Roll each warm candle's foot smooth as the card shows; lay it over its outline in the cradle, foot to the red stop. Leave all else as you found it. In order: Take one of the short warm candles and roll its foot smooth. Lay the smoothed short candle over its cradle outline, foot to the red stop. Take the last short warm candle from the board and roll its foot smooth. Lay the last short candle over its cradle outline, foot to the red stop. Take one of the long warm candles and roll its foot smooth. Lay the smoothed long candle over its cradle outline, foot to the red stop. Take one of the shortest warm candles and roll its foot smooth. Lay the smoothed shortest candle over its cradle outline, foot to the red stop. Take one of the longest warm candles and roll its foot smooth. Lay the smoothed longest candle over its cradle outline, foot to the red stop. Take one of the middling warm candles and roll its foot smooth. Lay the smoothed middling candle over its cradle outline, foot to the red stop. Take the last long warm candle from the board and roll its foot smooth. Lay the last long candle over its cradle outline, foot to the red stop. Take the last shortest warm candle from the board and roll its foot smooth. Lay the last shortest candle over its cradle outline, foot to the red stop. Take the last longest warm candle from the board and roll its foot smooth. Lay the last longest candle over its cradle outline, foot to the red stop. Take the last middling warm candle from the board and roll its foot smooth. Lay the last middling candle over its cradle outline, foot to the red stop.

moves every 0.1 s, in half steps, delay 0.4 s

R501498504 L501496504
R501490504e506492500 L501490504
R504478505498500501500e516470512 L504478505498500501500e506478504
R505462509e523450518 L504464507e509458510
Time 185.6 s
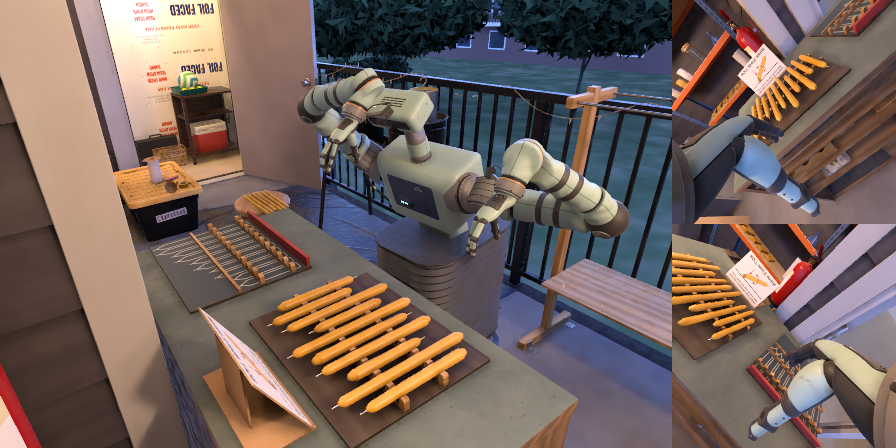C526 R500586521500600500423500436081t513490603i518589604m503590605e479564597 L577617469500600500577500564081t513510603i518411604m503410605e656615491

R505452509499500503500e525440517 L504452507e509444508
R504444507e528436516 L504444505e509436508
R501446504e527442512 L501446504499500503500e506438506
R499456503e520450508 L499454503e506446504
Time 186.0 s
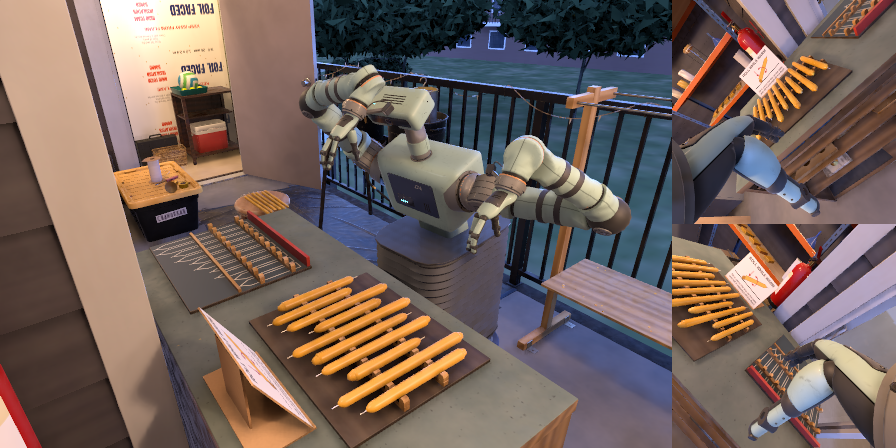C526 R501581522500600500423500436081t513490603i518589604m503590605e482557600 L577613470500600499577501564081t513510603i518411604m503410605e657610493

R499458503e519452506 L499454503500500500500e506444504
R499462503e516456505 L499458504e506444504
R499462503e516458503 L499462504e506448506
R499462503e516458503 L501460502e506448504
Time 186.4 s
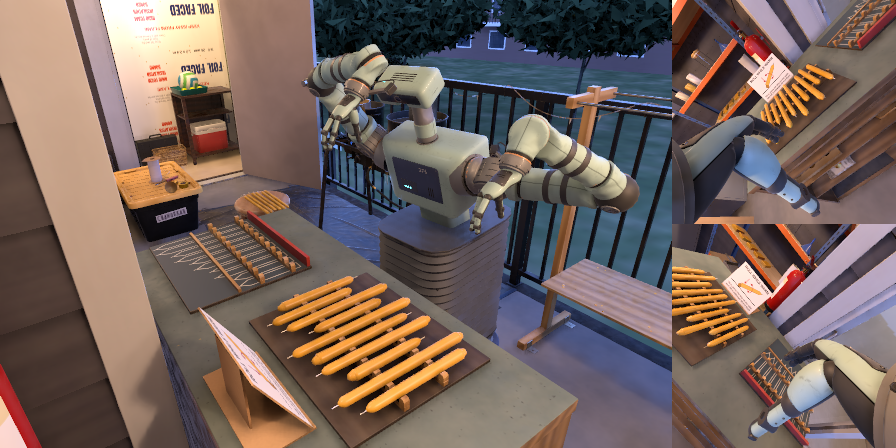C526 R501569522499600500423499436081t513490603i518589604m503590605e488543604 L578601470499600499577502564081t513510603i518411604m503410605e659597494

R499462503e513458502 L501460502e504450505
R499460503e515456501 L499458503e503446503
R499458503499500498500e519454500 L497456503e503442503
R496460501e519456500 L499458503500500500500e501444504
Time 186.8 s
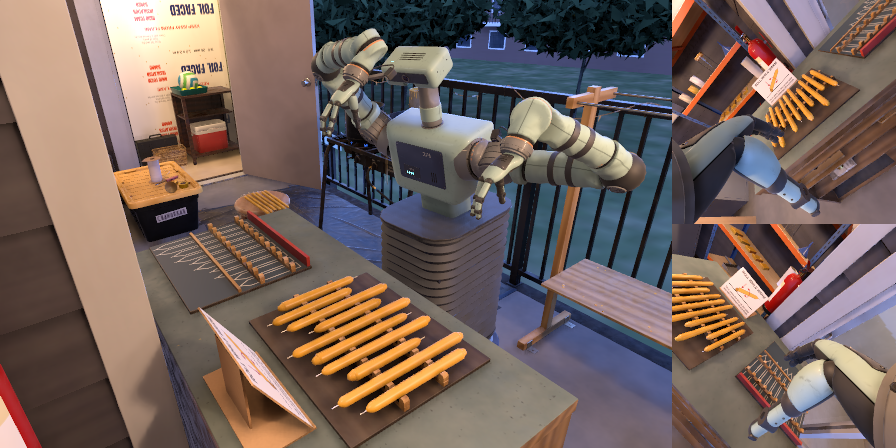C526 R501561522499600500423499436081t513490603i518589604m503590605e492532607 L578593470499600500577501564081t513510603i518411604m503410605e660585496

R496468501e516460499 L499466503e503450503
R496480501500500500500e510468497 L498478501499500498500e503458503
R496492501e506484494 Le500478500
L499496503500500500500
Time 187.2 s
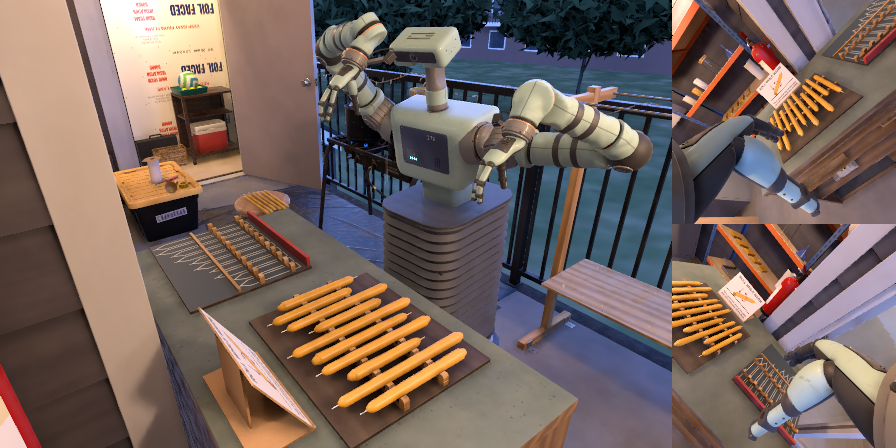C526 R501552522500600500423500436081t513490603i518589604m503590605e495522608 L577584470499600500577501564081t513510603i518411604m503410605e661573497

hold
hold
R502494506500500500500
hold
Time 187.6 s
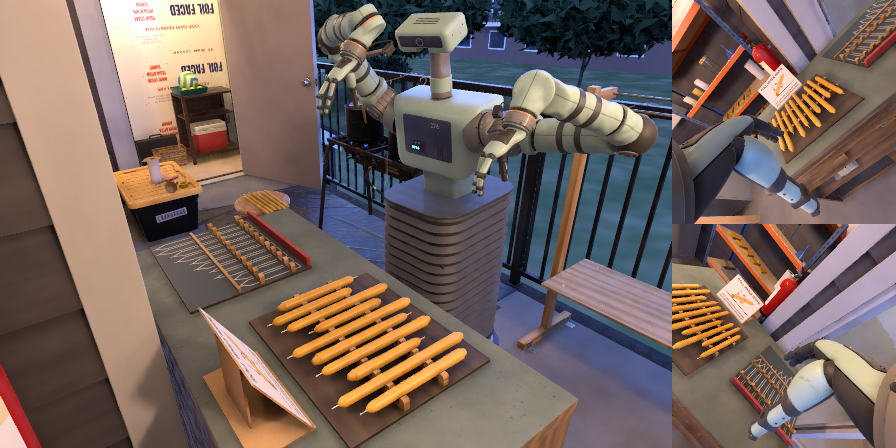C526 R500551521500600500423500436081t513490603i518589604m503590605e496517609 L577583470500600500577500564081t513510603i518411604m503410605e662567497

R503496503499500498500
R508500499498498492500
R516508497494498483500e492508496
R522512497490498476500e489508499
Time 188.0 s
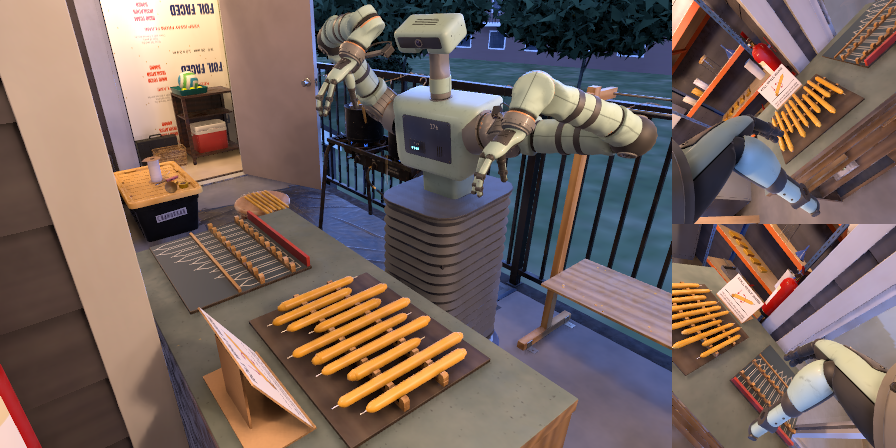C526 R500551521500600500423500436081t513490603i518589604m503590605e496517609 L577582469500600500577500564081t513510603i518411604m503410605e662567497

R532514494487498466500e484512501
R543514490485498454500e477518501
R553510489483500442500e472522503
R562500490480504433500e468524506
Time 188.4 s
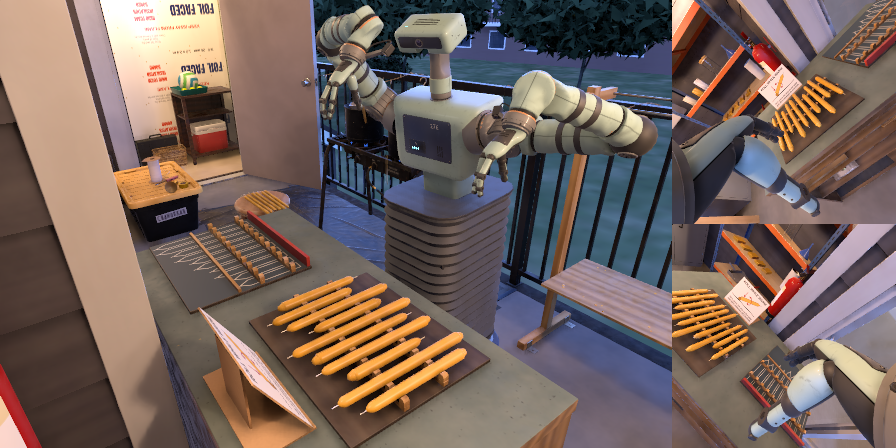C526 R505554519515599495425508435081t513490603i518589604m503590605e494518609 L577582469500600500577500564081t513510603i518411604m503410605e662567497

R565486492481508422500e465528507
R563470494481514409500e461532510
R557452494484520398500e458538514
R539430496487528389500e457542516
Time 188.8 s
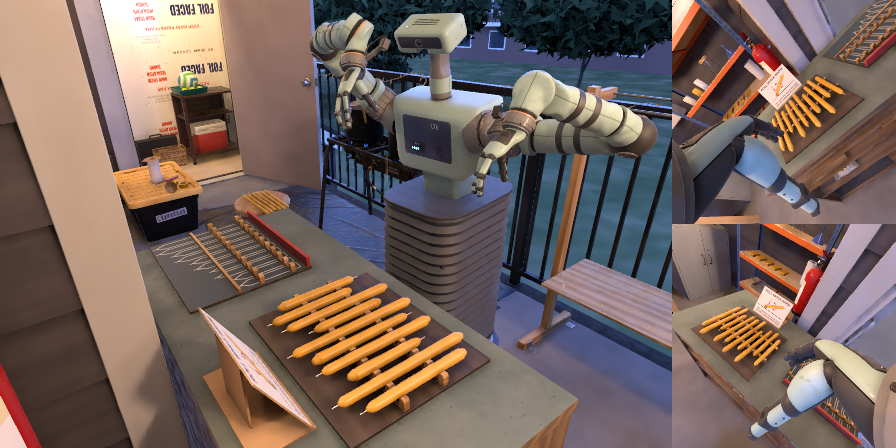C526 R519555516557580482433533433081t513490603i518589604m503590605e488522611 L577582469500600500577500564081t513510603i518411604m503410605e662567497

R513414496492534378500e457542522
R482408495500538370500e457546524
R444410497506542363500e458548526
R408424500511546360500e459550530
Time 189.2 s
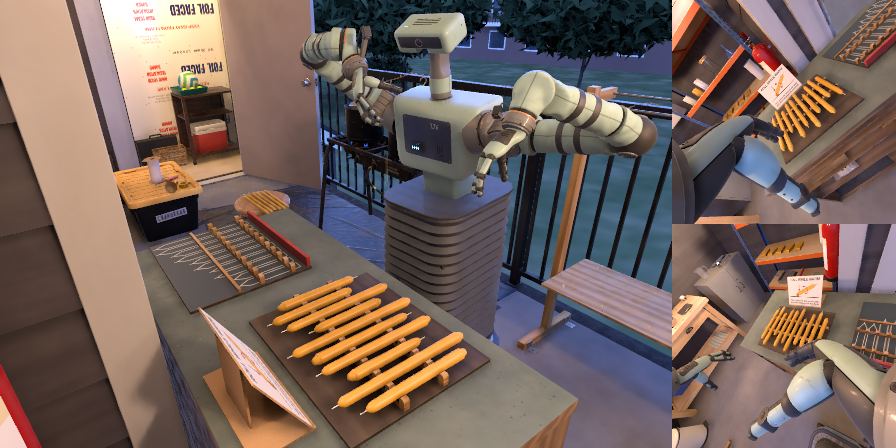C526 R530541513591515462463569438081t513490603i518589604m503590605e480529615 L577582469500600500577500564081t513510603i518411604m503410605e662567497

R375450503518548355500e461552536
R354486510522548354500
R344526517527550357500
R346566531531552362500e474548538
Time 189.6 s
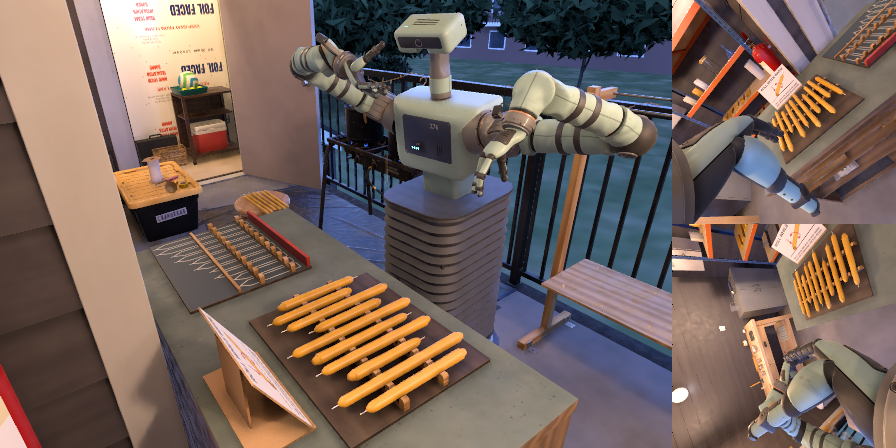C526 R518523511556446437518582445081t513490603i518589604m503590605e471538623 L577582469500600500577500564081t513510603i518411604m503410605e662567497

R359600546535554367500e478546541
R381628562537556374500e483542537
R410642578540556382500e485534538
R436642588538554389500e489536537
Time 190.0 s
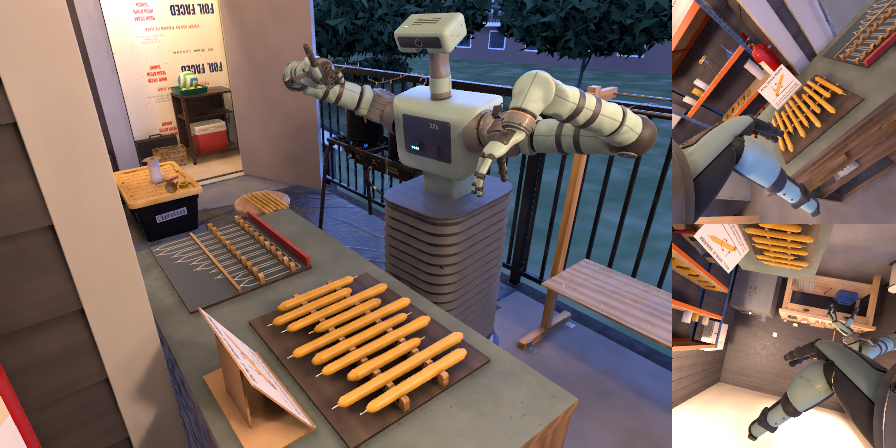C526 R477532515451460422570535438081t513490603i518589604m503590605e464549632 L577582469500600500577500564081t513510603i518411604m503410605e662568497

R456634592536552396500e492536532
R473622593535550400500e493538530
R492606591533548407500e494538527
R505590587530544419500e497530524
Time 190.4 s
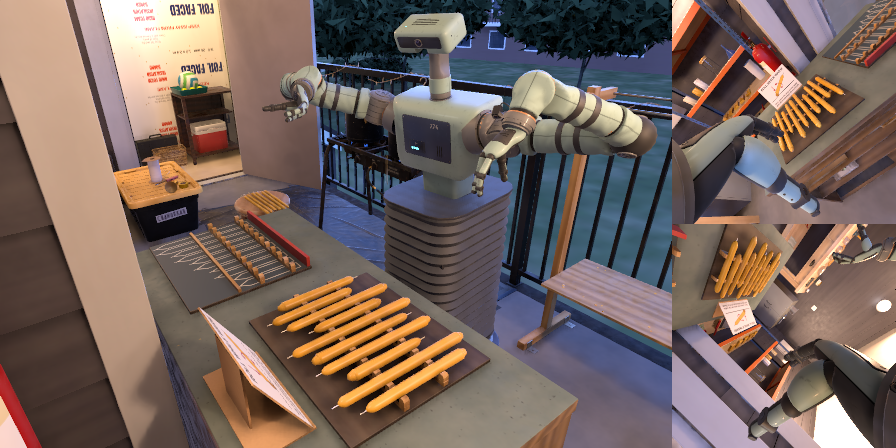C526 R458561530422531446557501418081t513490603i518589604m503590605e461557642 L577582469500600500577500564081t513510603i518411604m503410605e662567497

R516572581530538429500e499526521
R522556575529534440500e499522517
R523542566526528450500e500520513
R522528556522522459500e500518513
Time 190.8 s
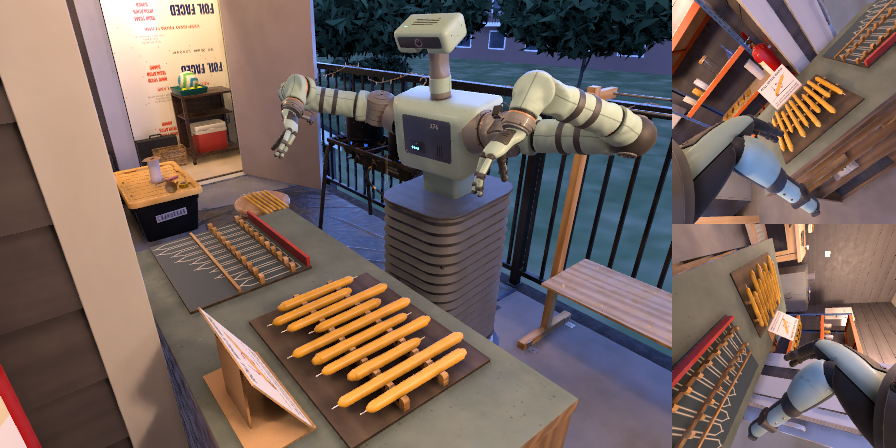C526 R457590553457590489517496402081t513490603i518589604m503590605e460565650 L577582469500600500577500564081t513510603i518411604m503410605e662567497

R517520545517518469500e501512508
R513512534513512477500e499512504
R509506522508506485500e499508498
R506502511504504494500e499504496
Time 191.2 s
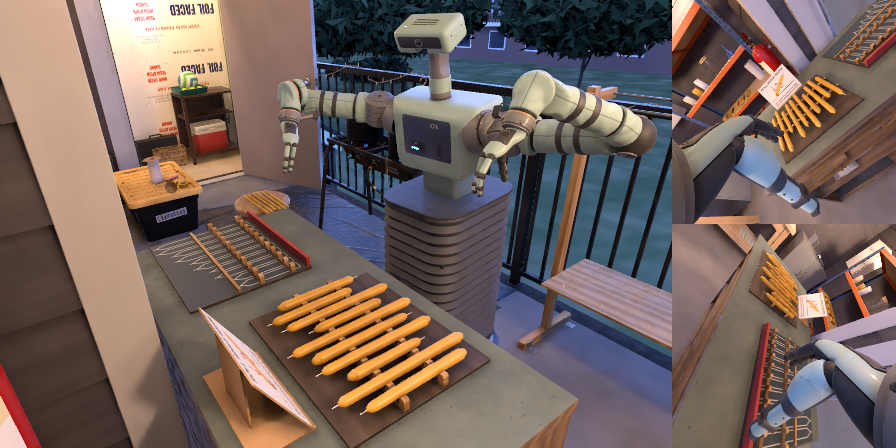C526 R463599567491599512499512401081t513490603i518589604m503590605e460569656 L577582469500600500577500564081t513510603i518411604m503410605e662568497

hold
hold
hold
hold
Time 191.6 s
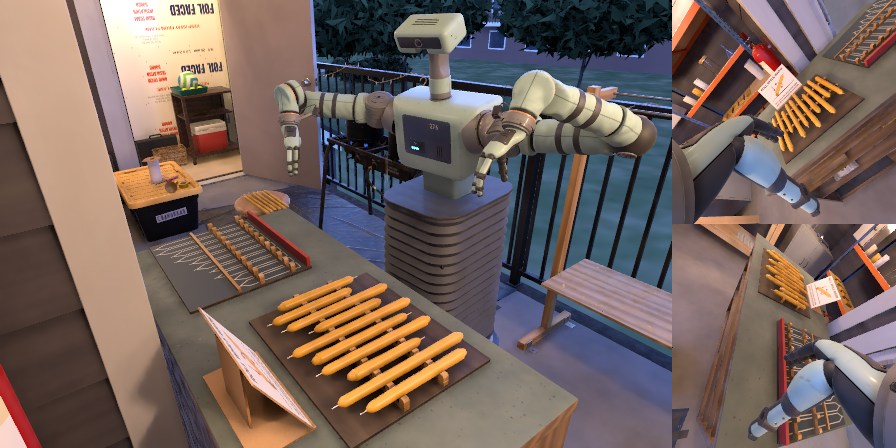C526 R465601570501598517495517402081t513490603i518589604m503590605e460571657 L577582469500600500577500564081t513510603i518411604m503410605e662568497

hold
R499494504
R500494506
hold
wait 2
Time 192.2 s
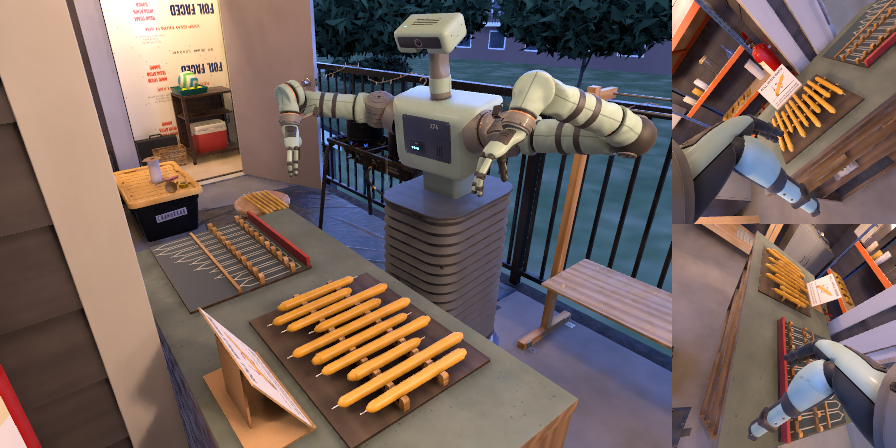C526 R465600570501598518495518402081t513490603i518589604m503590605e460570657 L577582469500600500577500564081t513510603i518411604m503410605e662568497

hold
L501498502502502499500
L501504502502504499500e496508495
L502510499504506501500e495524491
L500516500507510502500e492528490
L496522499507514502500e490530489
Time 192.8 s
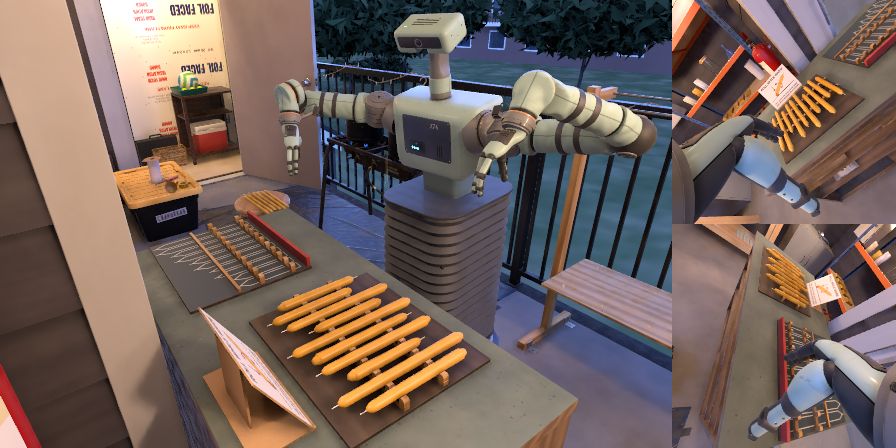C526 R465600571501598518495518402081t513490603i518589604m503590605e460570658 L577582469500600501577499563081t513510603i518411604m503410605e662567497

L488526502509518501500e486538483
Re499500496 L479530507511524501500e476544478
Re499500496 L468534512511530503500e467546475
L454538519509536503500e452550469
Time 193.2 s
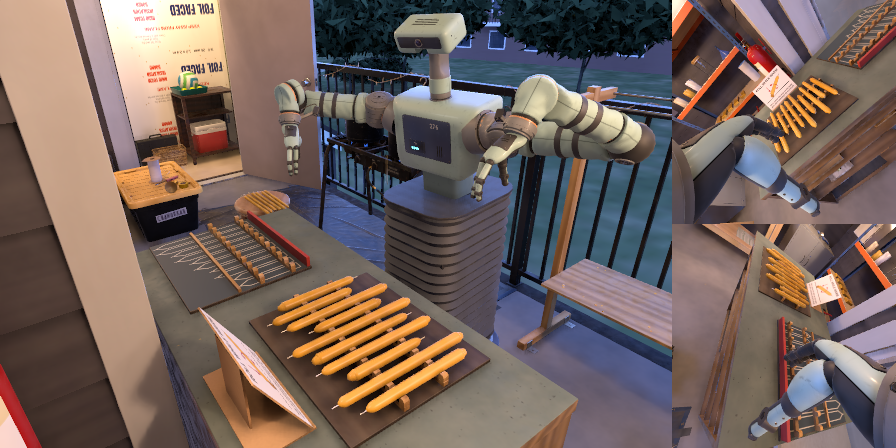C526 R465600571501598518495518402081t513490603i518589604m503590605e460570657 L577586469500600504581498559081t513510603i518411604m503410605e661574495

L440534528509542503500e443546466
L429530540508550504500e429542464
L417526550506556504500e414536463
L410518561503560503500
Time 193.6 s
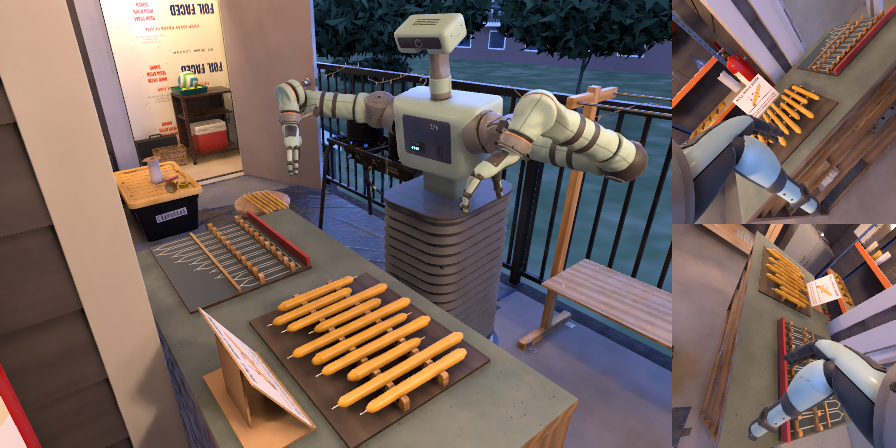C526 R465600571501598518495518402081t513490603i518589604m503590605e460570658 L571594470500599513591495540081t513510603i518411604m503410605e654584490

L410512571498562501500e397512466
L412506579492564501500e390498473
L418498583489564499500e386484478
L426494583487562498500e390470485
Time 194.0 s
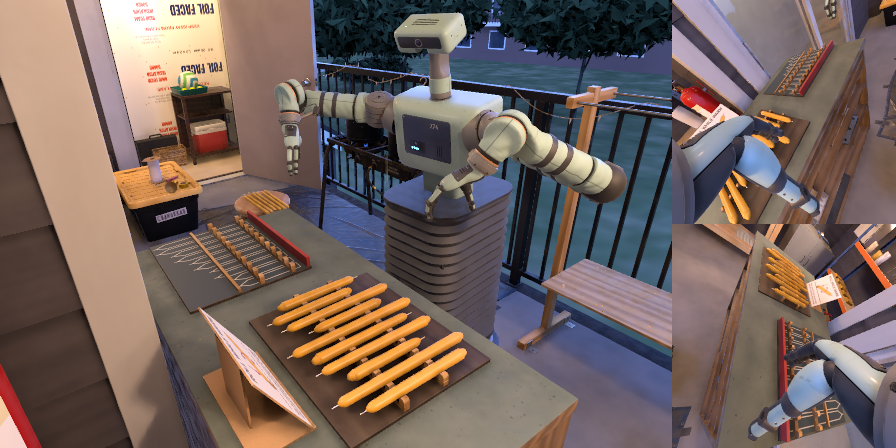C526 R465600571500598518495518402081t513490603i518589604m503590605e460570658 L554601479505598517600495501081t513510603i518411604m503410605e636591482

L437492579484560497500e399462493
L450490573482556495500e408454500
L460492564479548494500e418450506
L469492552479542494500e430452510
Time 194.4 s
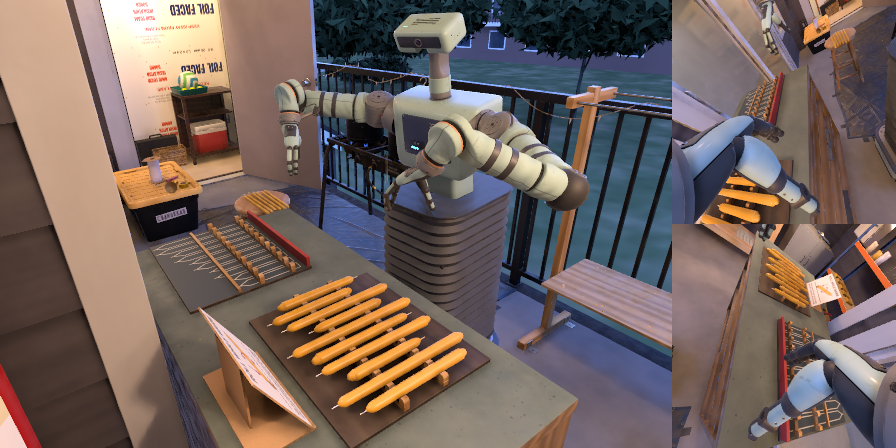C526 R465600571501598518495518402081t513490603i518589604m503590605e460570658 L535603496513599506588491454081t513510603i518411604m503410605e612587477

L478492543482534495500e443460512
L485492532486526494500e456462512
L490494522488520495500e466472511
L495494516491514499500e478482509
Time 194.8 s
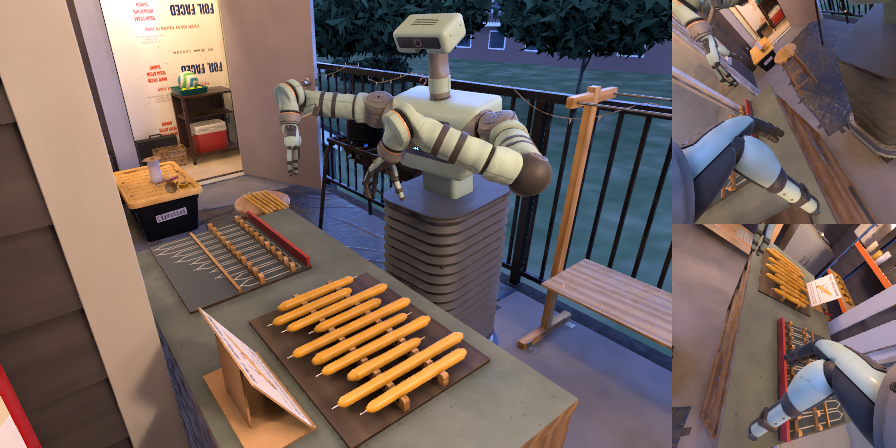C526 R465600571501598518495518402081t513490603i518589604m503590605e460570658 L524602510517597485562478425081t513510603i518411604m503410605e594575478

L497494509496506499500e485488507
hold
hold
hold
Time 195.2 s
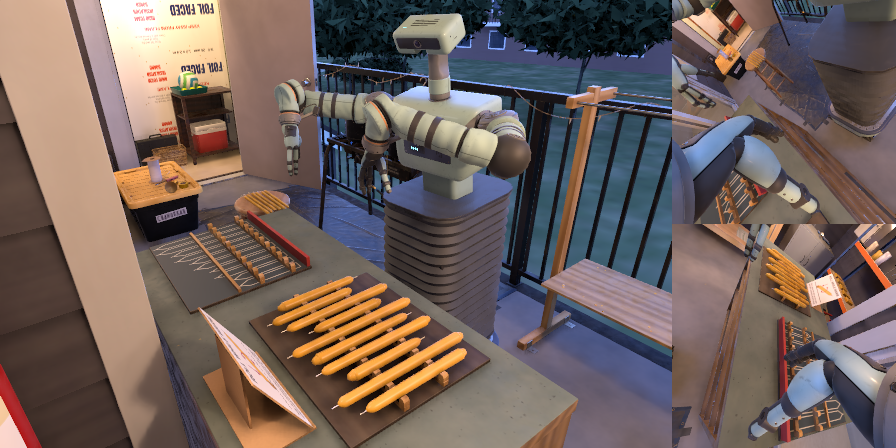C526 R465600571501598518495518402081t513490603i518589604m503590605e460570658 L521601515516594471546467418081t513510603i518411604m503410605e587568480

hold
hold
L502494506
L502494508
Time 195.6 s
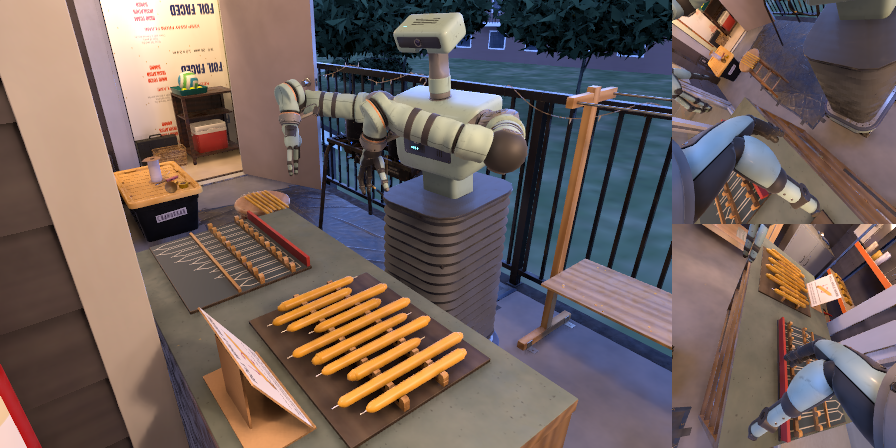C526 R465600571501598518495518402081t513490603i518589604m503590605e460570658 L521601515516594470544466417081t513510603i518411604m503410605e586568480

hold
hold
hold
B504501501
B513504504
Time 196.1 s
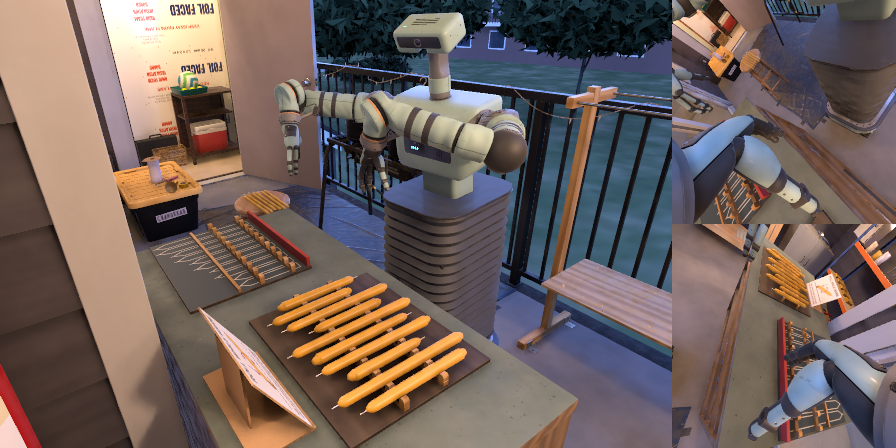C526 R465600571501598518495518402081t513490603i518589604m503590605e460570658 L521600516516594470545466417081t513510603i518411604m503410605e586567480

B525508509
B537512513
B546515515
B551516516
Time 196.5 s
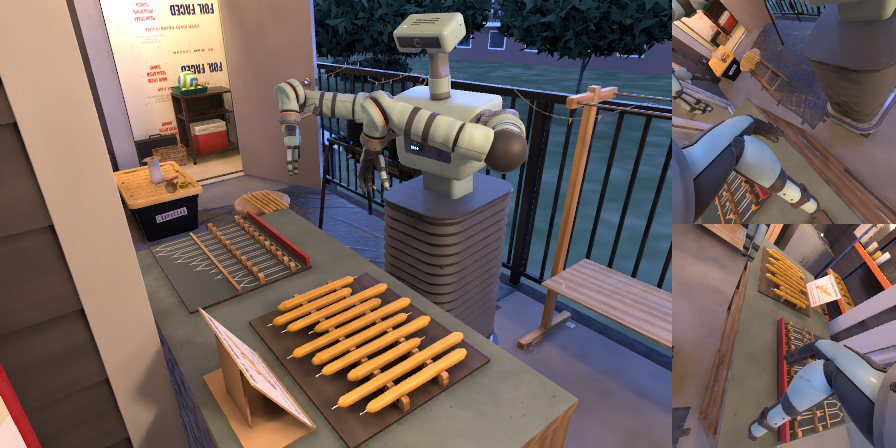C526 R464600568500599517496517402081t513490603i518589604m503590605e459570655 L520600514516594469545466418081t513510603i518411604m503410605e585567478

B552517517
B550516517
B545514515
B536512512
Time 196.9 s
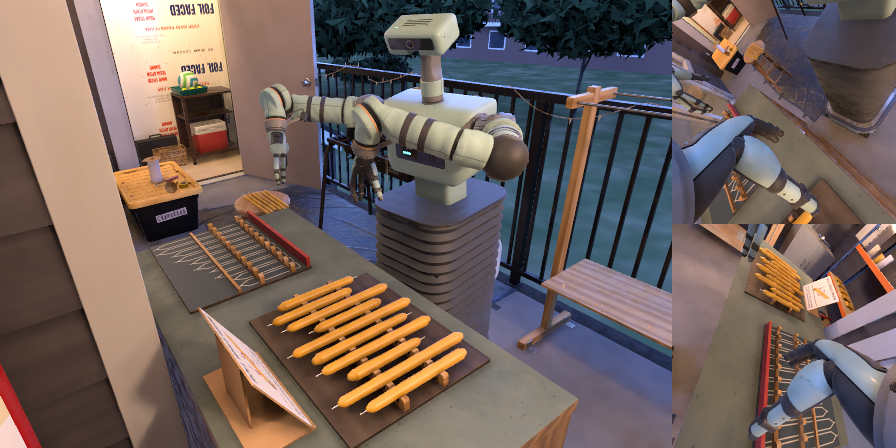C526 R453601542500598518501518402081t513490603i518589604m503590605e446570631 L512601490518594471549466420081t513510603i518411604m503410605e580568461

B525508508
B513504504
hold
hold
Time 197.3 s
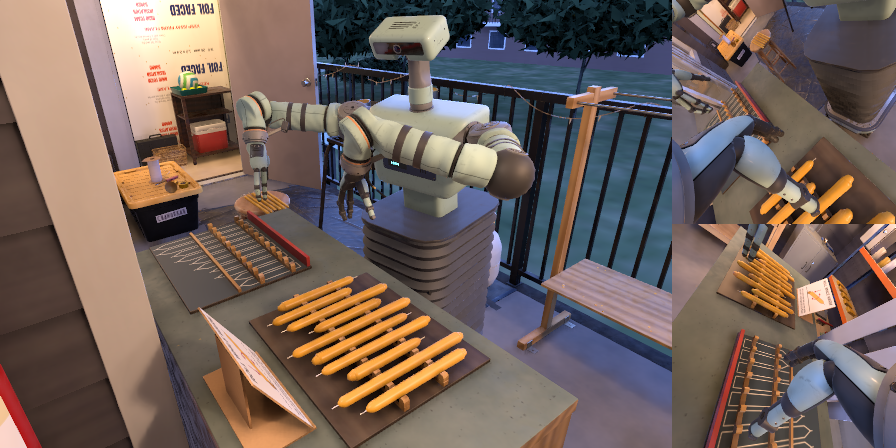C526 R447601521499598518505518402081t513490603i518589604m503590605e434570608 L507601472519594472552466422081t513510603i518411604m503410605e577567443

hold
hold
hold
hold
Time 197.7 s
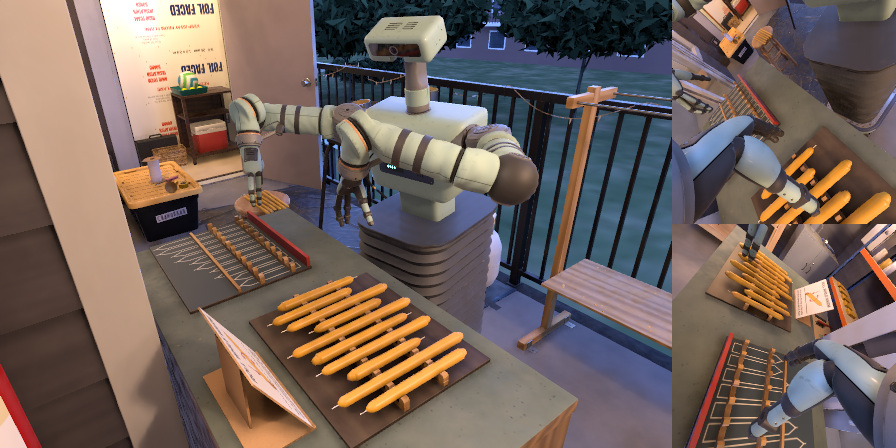C526 R446600518499598517505517402081t513490603i518589604m503590605e432570604 L507600470519594472553466422081t513510603i518411604m503410605e576567440

hold
hold
hold
R503498501 L501500502m500501500
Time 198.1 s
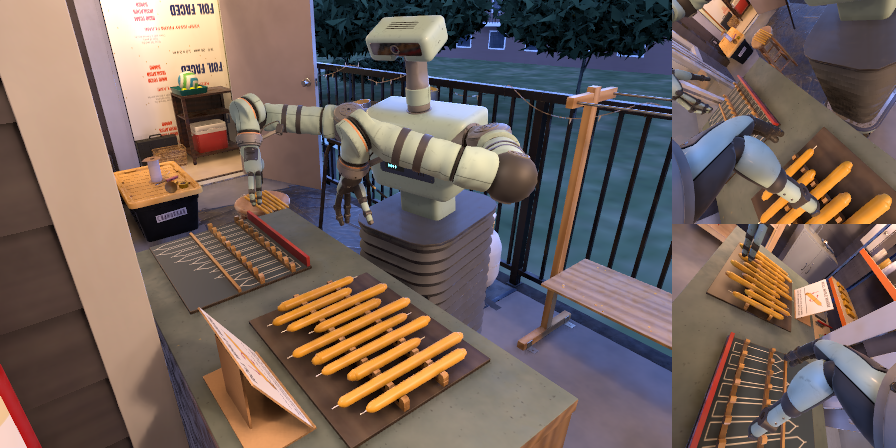C526 R445601518499598518505518402081t513490603i518589604m503590605e432570603 L506601469519594472553466422081t513510603i518411604m503410605e576568440

R502506499t500506501i500494501m500494500 L487514498t500494501i500506501m500506500
R502514499t500511501i500489501m500488500 L469530495497500499500t500489501i500511501m500512500
R500526500t500511501i500487501m500488500 L446554494495500497500t500488501i500513501m500512500
R500536500t500512500i500489500m500488500 L427574494495500497500t500488500i500511500m500512500
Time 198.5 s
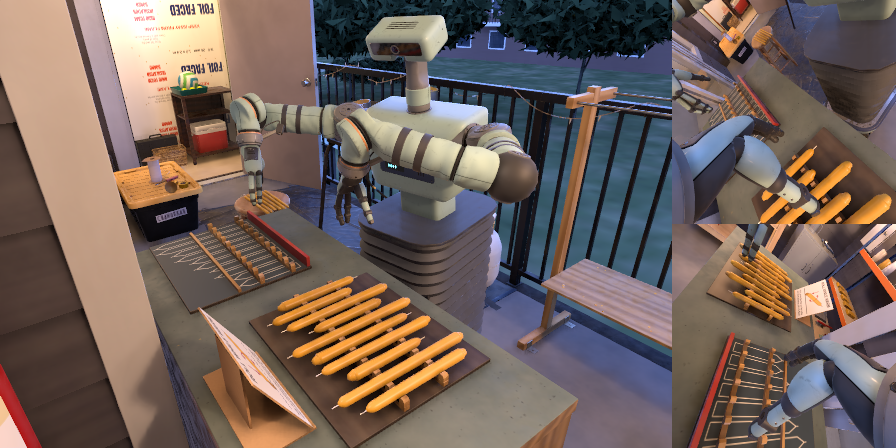C526 R446600518499598517505517402081t513490603i518589604m503590605e432570604 L507601470519594472553466422081t513510603i518411604m503411605e576568440

R503540501t500511500i500489500m500488500 L420582492495500497500t500489500i500511500m500512500
R504538501t500512500i500490500m500488500 L422580494493502498500t500488500i500510500m500512500
R504530501t500512500i500489500m500488500 L440562496t500488500i500511500m500512500
R504518501t500501500i500499500m500499500 L463540497496500501500t500497500i500502500m500501500
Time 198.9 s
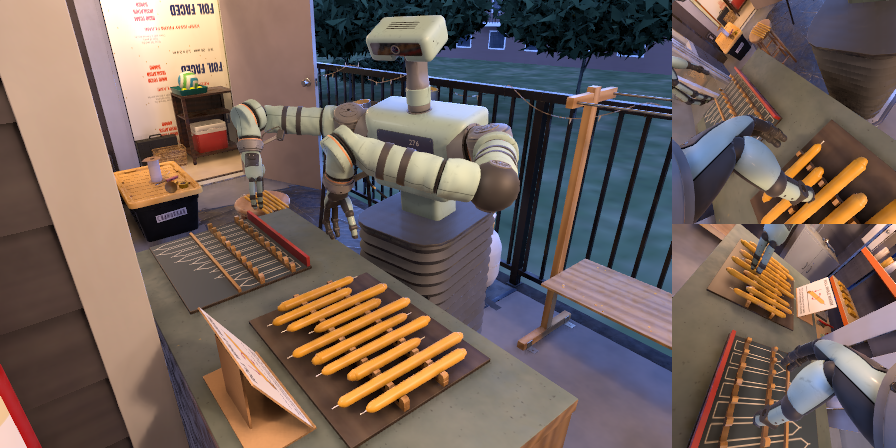C526 R446607518499598518505518402061t513502605i518575606m503576605e432573604 L495612468522593470552463423060t513497605i518425606m504424605e565575443

R504506501t500510499i500493499m500497499 L485518499t501484497i500510498m500505499
Rt500501500i500496500m500497500 L498504501t500498500i500504500m500504500
Rt500504500m500495500 Li500501500m500502500
Rt501509498i500493498m500497499 Lt501488497i500509498m500505499
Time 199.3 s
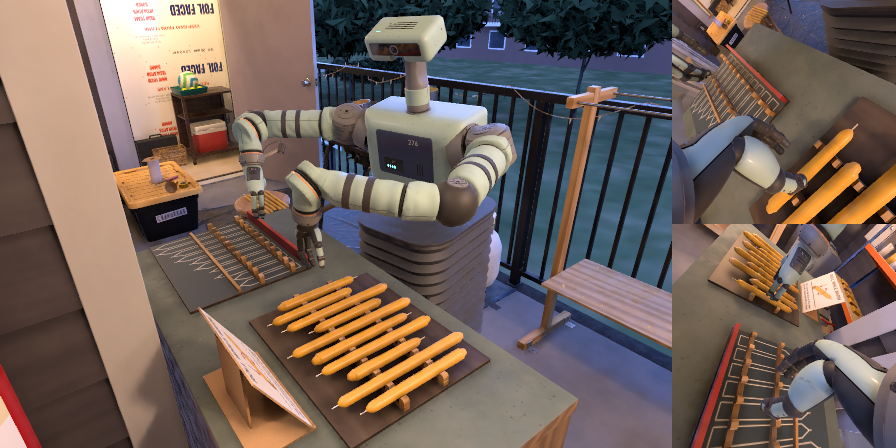C526 R446614518499598517505518402038t513514605i518564606m503565605e432577604 L481627467523591467551459424037t513485605i518436606m504436605e552583449

Rt502525492i499484495m500492497 Lt499500500i500501500m500501500
Rt500502500i500499500m500499500 Lt500492498i500506499m500504499
R502496499t499492502i500506502 L503496497t499506501i500495501m500499500
R504496499m500503502 Lt500505501m500499501
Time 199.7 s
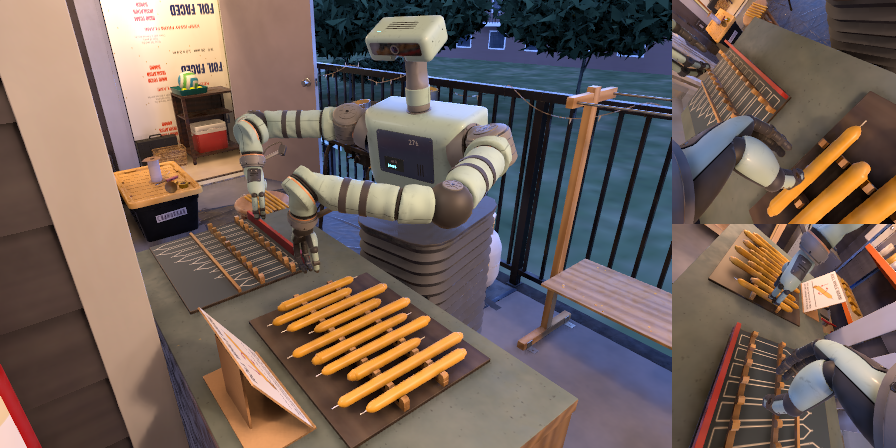C526 R446614518499598517505518402028t513519604i518558605m504560605e432577605 L481628467523591466551459424026t513479604i518442605m504440605e552584450

R506496498 Lm500498501
hold
hold
hold
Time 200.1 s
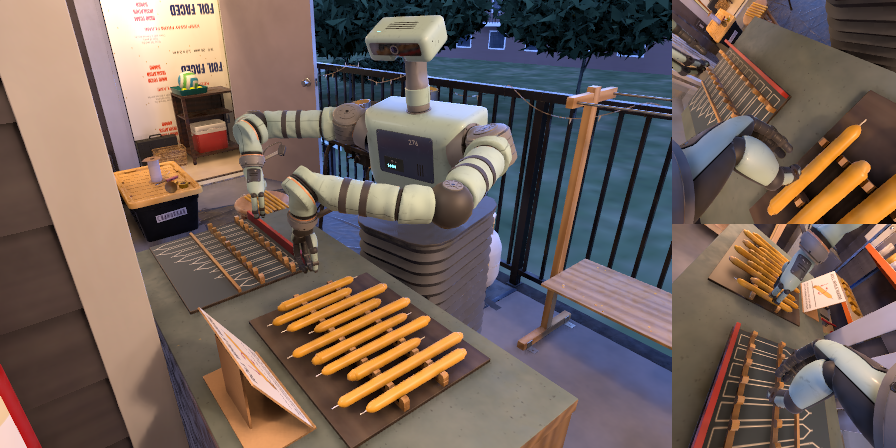C526 R446614518499598517505518402024t513522604i517558605m504559605e432577604 L481628466523591466551459424024t513478604i518442605m504441605e552584449

L508516491
L512534484
L513542483
L513544483
L513534487
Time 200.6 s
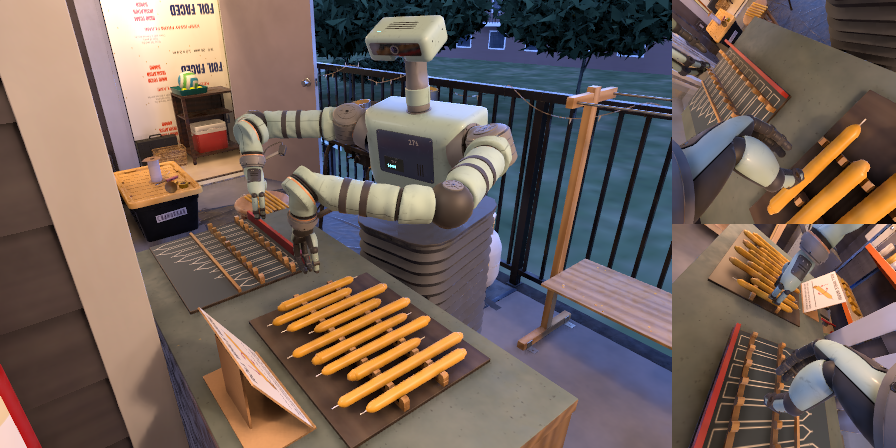C526 R446614517499598517505518402028t512519604i517559605m504559605e432577604 L481628466523591466551459424028t513480604i518440605m504440605e552585449

L508520493
L506508498
hold
hold
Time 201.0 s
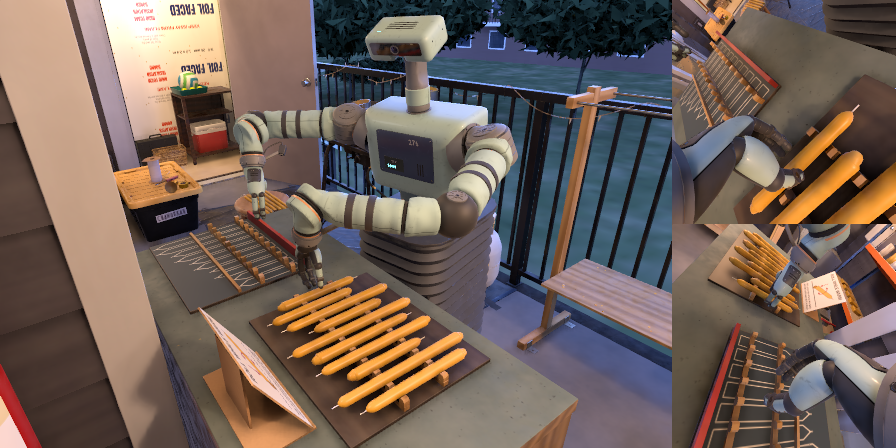C526 R446614517499598518505518402028t512519604i517559605m504559605e432577604 L483638462523591466551459424028t513480604i518440605m504440605e555591449

R503498497500502500500 Lt500497500i500502500m500503500
R506498494502506499500 Lt500495500i500508500m500505500
R513498487504514499500 Li500505500m500505500
R515496482504518499500 Lt500496500i500505500m500505500
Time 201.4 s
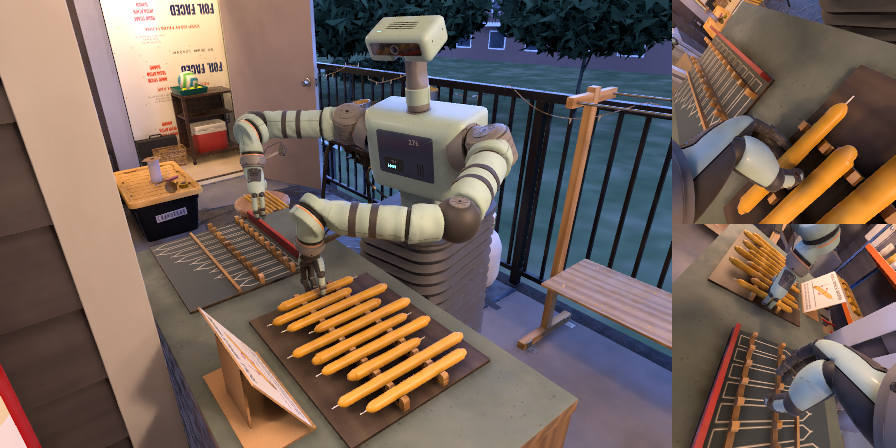C526 R446614517499598517505518402028t512519604i517559605m504559605e432577604 L484640461523591466551459424028t513480604i518440605m504440605e556591449

R517498480506520498500 Lt500499500i500501500m500505500
R518498477506522498500 L504496501t500494499i500505499m500502499
R516498478506522498500 Lt501486496i500509497m500503498
R517498480506522498500 L504496501t502480493i499513495m500505497
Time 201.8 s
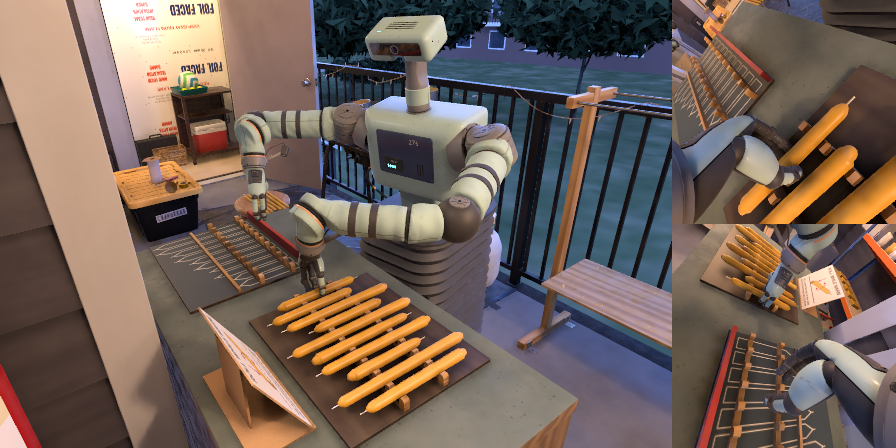C526 R448614515502598520496520402028t512519604i517559605m504559605e431576600 L484640461523591466551459424018t513477605i518446605m504446606e556591449

R517498480504522499500 L503488501
R517498480504520499500 L503476501t502481493i499513495m500507497
R517498482506520498500 L503462501500498500500
R517498482506522498500 L503456503499492504500
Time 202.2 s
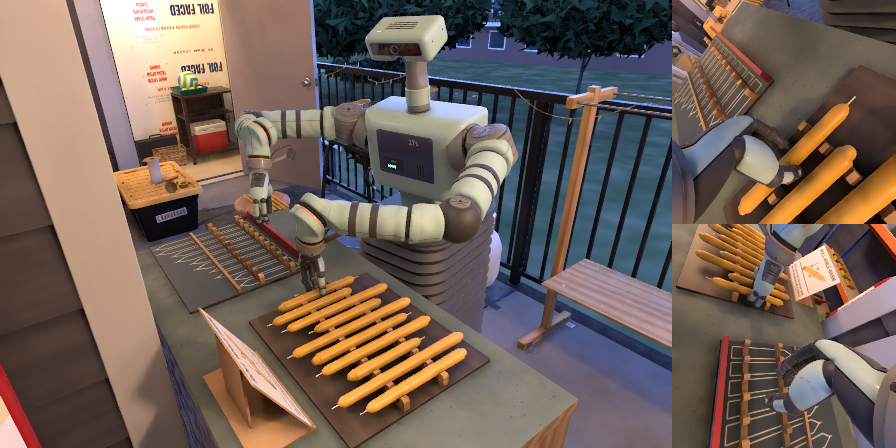C526 R451615510507597524480525405028t512519604i517559605m504559605e432574592 L484640461523591466551459424015t513475604i518447605m503447605e556591448

R517498480506522498500 L502462508500478513500
R519498479506522498500 L501472515502462518500
R517498480504522499500 L502482518504448524500
R517498480504520499500 L502484518503442528500
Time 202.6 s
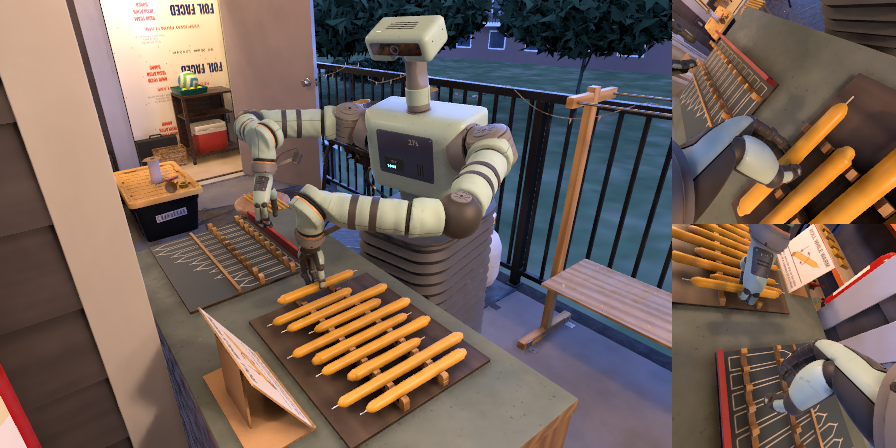C526 R455615505513596526465529411028t512519604i517559605m504559605e432572585 L484633461522592467554460426015t513474604i517447605m503447605e557587447

R517498480506520498500 L502486520504440530500e538514488
R517500480506522498500 L502486520504440530500e533516491
R515500481506522498500 L503488522504440530500
R515498482504520499500 L501488523504440530500
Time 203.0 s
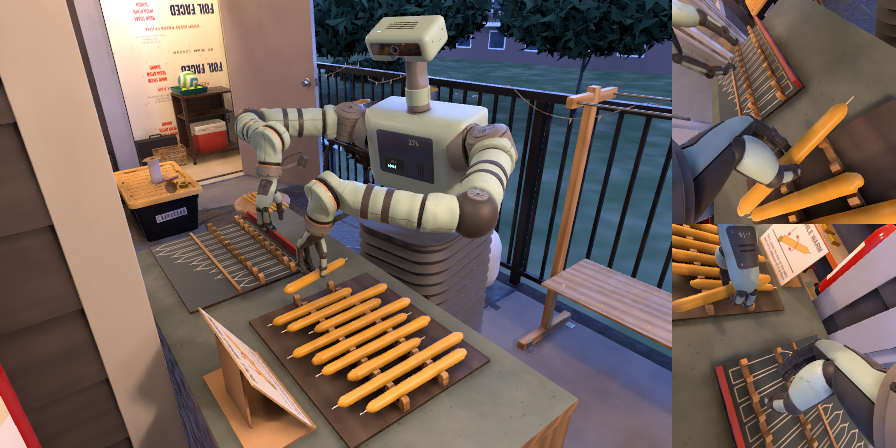C526 R459615500520594528450534420028t512519604i517559605m504559605e434569577 L484629466515596476586476456015t513474604i517447605m503447605e565587444

R515498482504518499500 L501488523503440528500
R516500484504514499500 L501486523503440528500
R517502486 L501486523504440530500
R517504486500502500500 L499490523503442528500
